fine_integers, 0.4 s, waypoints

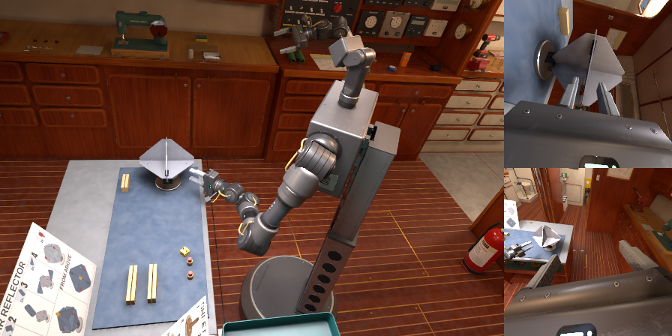R 461 -451 1417, 81 48 -35, 58 -74 34, 110. L 575 139 971, 100 -5 -2, 2 -3 100, 35. Base. Camera -5 1141 2018, 23 -73 -64, -91 -40 13
46117,-45086,141687,-22562,-10943,-17305,11000,57491,13859,97052,12666,11685,11840,3501,0,0,0

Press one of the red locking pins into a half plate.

46172,-45079,141672,-22573,-10944,-17300,11000,52989,20748,96745,16933,8569,11913,4004,1,1,-5
